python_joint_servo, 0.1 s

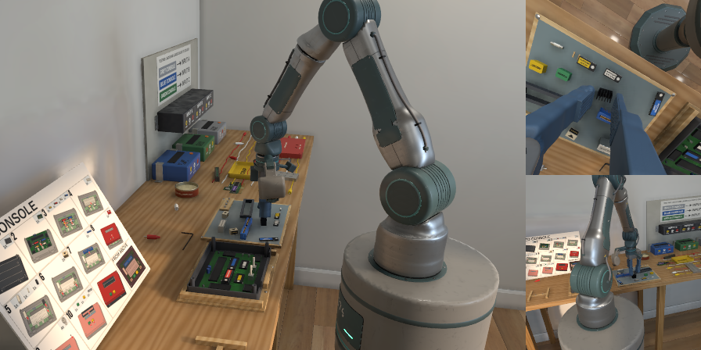R joints 56 27 122 0 31 -47, 279 -372 44, 0 0 -100, 14 99 0, 31. Torso joints 130. Base. Camera 590 947 660, -21 -91 -35, -98 21 4
arm.servo_j([0.979, 0.463, 2.135, -0.008, 0.539, -0.828])
arm.gripper.move(0.031)
torso.move(0.130)
base.move(0.000, 0.000, 0.000)

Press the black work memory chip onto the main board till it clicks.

arm.servo_j([0.977, 0.464, 2.134, -0.010, 0.539, -0.824])
